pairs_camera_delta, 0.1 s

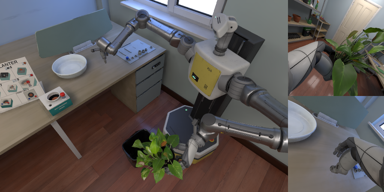R -326 -303 1349, -1 66 75, -28 -72 63, 42, tips 14 21 134, 26 80 136, 7 79 135, -11 44 71. L 89 266 699, -90 25 35, 4 -75 66, 71, tips 12 -8 134, 25 -100 137, 8 -92 135, -11 -47 60. Base. Camera 1681, 1 -66 -75

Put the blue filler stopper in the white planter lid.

R: position x=+0 y=+0 z=+0 grip=-1 thumb thumb_x=+0 thumb_y=+0 thumb_z=+0 index index_x=+1 index_y=+1 index_z=+0 middle middle_x=+0 middle_y=-1 middle_z=+1 ring ring_x=+0 ring_y=+0 ring_z=-1 | L: position x=+0 y=+0 z=+0 rotation rx=+0.0 ry=-0.1 rz=+0.1 grip=-15 thumb thumb_x=-6 thumb_y=-16 thumb_z=-1 index index_x=+0 index_y=+0 index_z=+0 middle middle_x=+0 middle_y=+14 middle_z=-2 ring ring_x=+0 ring_y=+0 ring_z=+0 | base forward=+4 left=+35 turn_left=-6.3
